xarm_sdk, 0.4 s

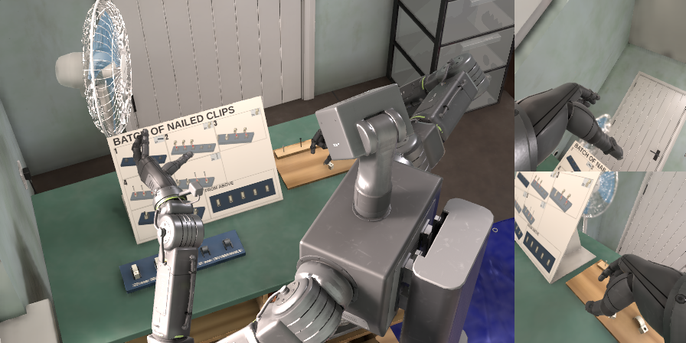R 385 -465 100, 15 45 -88, 95 -32 0, 26, tips 13 13 105, 13 66 105, 5 37 62, -8 34 56, -18 33 50. L 482 35 526, 28 -96 -5, -89 -24 -38, 81, tips 13 10 103, 18 -89 104, 3 -89 105, -11 -90 102, -24 -88 86. Base. Camera -256 835 1550, 38 -58 -72, -86 -51 -4
right.set_servo_cartesian([385.1, -465.4, 100.4, -179.8, -28.1, 71.5])
right.set_gripper_position(278)
right.move_thumb(12.6, 12.6, 104.5)
right.move_index(12.7, 66.5, 105.4)
right.move_middle(4.8, 36.7, 62.1)
right.move_ring(-8.1, 33.8, 55.7)
right.move_little(-17.6, 32.8, 50.2)
left.set_servo_cartesian([482.0, 35.1, 525.6, -97.6, -67.3, -156.9])
left.set_gripper_position(850)
left.move_thumb(12.6, 10.3, 103.3)
left.move_index(17.8, -89.0, 104.3)
left.move_middle(3.3, -89.5, 105.3)
left.move_ring(-10.6, -90.1, 102.1)
left.move_little(-23.6, -87.9, 85.7)
base.move(0.0, 0.0, 0.0)

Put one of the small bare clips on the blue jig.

right.set_servo_cartesian([383.5, -523.2, 54.8, -180.1, -28.9, 73.9])
right.set_gripper_position(281)
right.move_thumb(12.5, 11.9, 104.5)
right.move_index(12.7, 66.7, 105.4)
right.move_middle(4.7, 36.7, 61.7)
right.move_ring(-8.2, 33.6, 54.9)
right.move_little(-17.4, 32.8, 50.3)
left.set_servo_cartesian([482.5, 35.0, 525.5, -97.4, -67.3, -157.1])
